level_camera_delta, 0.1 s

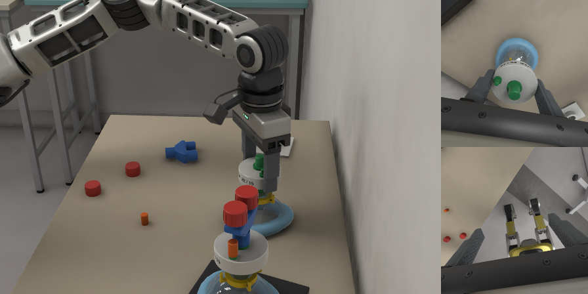R -363 329 591, 0 100 0, -71 0 -70, 110. L 55 505 801, 1 100 0, -38 0 93, 66. Base. Camera 604, -1 50 87, 100 1 0

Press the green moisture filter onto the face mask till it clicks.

L500513500500500500490 B500500500
